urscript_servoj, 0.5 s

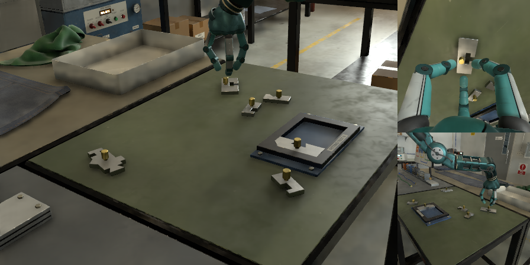R joints 32 37 51 29 -58 132, 562 -257 922, 1 0 -100, -99 -12 -1, 36, tips 0 -26 152, 23 13 152, -23 13 152. Torso joints 811. Base. Camera -67 785 1336, 52 -73 -44, -83 -55 -5
servoj([0.5663, 0.6457, 0.8855, 0.5026, -1.0150, 2.2979])
rq_move(192)
set_thumb([0.000, -0.026, 0.152])
set_index([0.023, 0.013, 0.152])
set_middle([-0.023, 0.013, 0.152])
set_torso([0.811])
set_base([0.000, 0.000, 0.0000])

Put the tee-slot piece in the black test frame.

servoj([0.5630, 0.6558, 0.8622, 0.5034, -1.0035, 2.2943])
set_middle([-0.023, 0.014, 0.152])
set_base([0.001, 0.000, 0.0009])
